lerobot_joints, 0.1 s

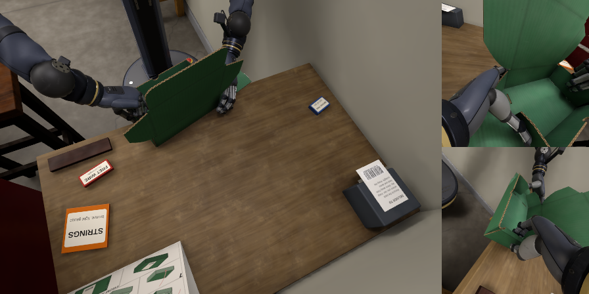R joints 65 46 -97 71 125 -41 -98, 563 -229 50, 24 1 -97, -5 100 0, 7, tips 14 38 122, 24 59 124, 6 61 123, -10 43 56, -22 42 51. L joints 24 19 -47 73 61 -20 33, 566 -11 35, 0 -81 -59, -100 -1 2, 96, tips 14 36 107, 21 -123 113, 4 -123 114, -13 -124 111, -29 -119 90. Torso joints 802. Base. Camera 957 -207 631, -32 23 -92, 48 87 5
{"right_j1.pos": 64.5, "right_j2.pos": 45.7, "right_j3.pos": -96.5, "right_j4.pos": 70.8, "right_j5.pos": 124.8, "right_j6.pos": -40.8, "right_j7.pos": -98.2, "right_grip.pos": 7, "right_thumb_x.pos": 13.6, "right_thumb_y.pos": 38.2, "right_thumb_z.pos": 122.4, "right_index_x.pos": 23.5, "right_index_y.pos": 59.0, "right_index_z.pos": 123.5, "right_middle_x.pos": 5.7, "right_middle_y.pos": 60.9, "right_middle_z.pos": 123.2, "right_ring_x.pos": -10.2, "right_ring_y.pos": 43.2, "right_ring_z.pos": 56.0, "right_little_x.pos": -22.2, "right_little_y.pos": 42.2, "right_little_z.pos": 50.7, "left_j1.pos": 23.8, "left_j2.pos": 19.2, "left_j3.pos": -47.1, "left_j4.pos": 73.1, "left_j5.pos": 60.8, "left_j6.pos": -20.3, "left_j7.pos": 33.1, "left_grip.pos": 100, "left_thumb_x.pos": 13.9, "left_thumb_y.pos": 35.9, "left_thumb_z.pos": 106.6, "left_index_x.pos": 20.7, "left_index_y.pos": -122.5, "left_index_z.pos": 113.1, "left_middle_x.pos": 3.8, "left_middle_y.pos": -122.9, "left_middle_z.pos": 114.5, "left_ring_x.pos": -12.8, "left_ring_y.pos": -123.9, "left_ring_z.pos": 111.1, "left_little_x.pos": -29.3, "left_little_y.pos": -119.5, "left_little_z.pos": 89.9, "t1.pos": 802.4, "forward.pos": 0.0, "left.pos": 0.0, "turn_left.pos": 0.0}

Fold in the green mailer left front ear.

{"right_j1.pos": 64.7, "right_j2.pos": 46.1, "right_j3.pos": -96.7, "right_j4.pos": 71.6, "right_j5.pos": 124.3, "right_j6.pos": -40.5, "right_j7.pos": -97.7, "right_grip.pos": 0, "right_thumb_x.pos": 16.7, "right_thumb_y.pos": 68.3, "right_thumb_z.pos": 107.1, "right_index_x.pos": 21.0, "right_index_y.pos": 46.9, "right_index_z.pos": 118.7, "right_middle_x.pos": 5.1, "right_middle_y.pos": 46.8, "right_middle_z.pos": 115.9, "right_ring_x.pos": -10.1, "right_ring_y.pos": 43.2, "right_ring_z.pos": 56.1, "right_little_x.pos": -21.9, "right_little_y.pos": 42.3, "right_little_z.pos": 50.6, "left_j1.pos": 23.7, "left_j2.pos": 19.1, "left_j3.pos": -47.0, "left_j4.pos": 73.1, "left_j5.pos": 60.6, "left_j6.pos": -20.3, "left_j7.pos": 33.3, "left_grip.pos": 100, "left_thumb_x.pos": 14.6, "left_thumb_y.pos": 35.8, "left_thumb_z.pos": 107.1, "left_index_x.pos": 20.6, "left_index_y.pos": -122.6, "left_index_z.pos": 113.6, "left_middle_x.pos": 3.8, "left_middle_y.pos": -122.9, "left_middle_z.pos": 114.4, "left_ring_x.pos": -12.7, "left_ring_y.pos": -124.1, "left_ring_z.pos": 111.0, "left_little_x.pos": -29.3, "left_little_y.pos": -119.6, "left_little_z.pos": 89.7, "t1.pos": 802.4, "forward.pos": 0.0, "left.pos": 0.0, "turn_left.pos": 0.0}
